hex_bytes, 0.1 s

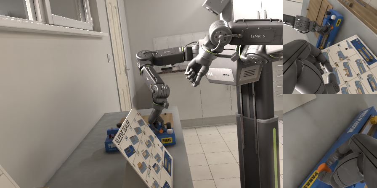R 42 433 1289, 37 91 17, -93 38 0, 4, tips 15 27 104, 14 51 106, 5 38 52, -9 36 47, -18 35 43. L 162 167 918, -53 82 -22, 9 -21 -97, 0, tips 15 -31 91, 16 -48 92, 6 -37 62, -8 -34 56, -18 -33 50. Base. Camera 535, -2 18 98, 99 13 0

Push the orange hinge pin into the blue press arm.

7E07FC7FF7F77EC7CDFFF7F4801800800800800800800800800800800800800800800800800800800800FFF800800800800800800800800800800800800800800800800800800
